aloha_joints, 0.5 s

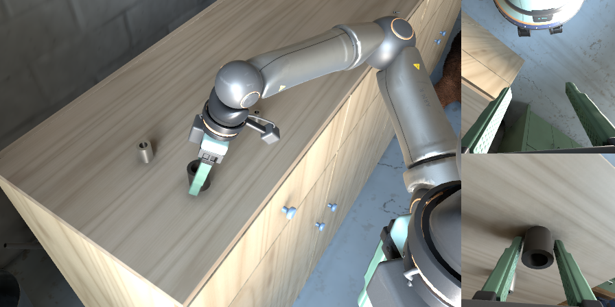R joints 4 114 9 110 -76 78 -139, 406 -434 20, 32 -11 -94, 31 95 0, 47. L joints 153 -2 -96 56 150 -115 70, 283 -30 254, 0 0 -100, 0 100 0, 80. Torso joints 358. Camera 417 49 596, -10 -67 -73, -98 18 -3
[2.668, -0.037, -1.676, 0.985, 2.621, -2.009, 1.214, 1.00, 0.062, 1.991, 0.163, 1.917, -1.323, 1.365, -2.427, 0.58, 0.358]

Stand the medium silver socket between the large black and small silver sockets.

[2.668, -0.038, -1.676, 0.984, 2.621, -2.009, 1.214, 1.00, 0.060, 1.992, 0.163, 1.913, -1.320, 1.367, -2.431, 0.78, 0.358]
